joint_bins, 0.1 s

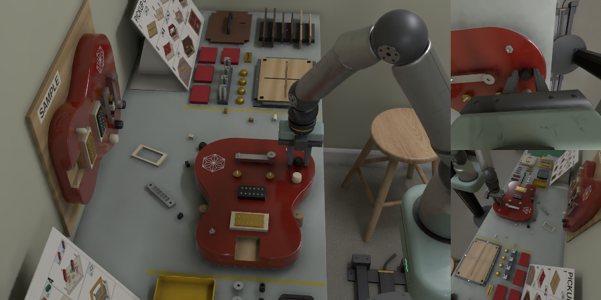R joints -2 27 -33 127 27 33 38, 393 -181 74, 0 0 -100, -100 0 0, 32. Torso joints 506. Base. Camera 458 931 1207, 8 -70 -70, -100 -10 -2

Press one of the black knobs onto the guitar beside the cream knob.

128 128 128 128 128 128 128 73 128 128 128 128
